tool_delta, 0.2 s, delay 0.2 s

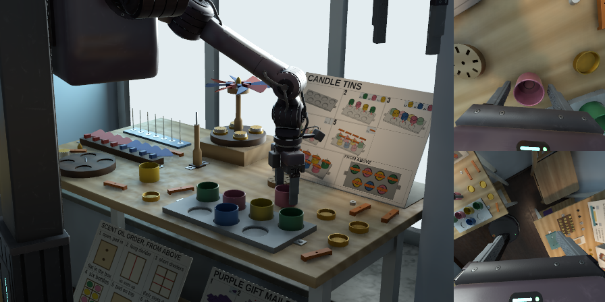R 279 170 1082, 0 100 0, 48 0 -88, 110. L 149 638 1615, 0 100 0, 32 0 -95, 77. Base. Camera 665, 0 31 95, 100 0 0

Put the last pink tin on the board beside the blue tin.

R500500500500500500500 L500500500500500500475 B500500500
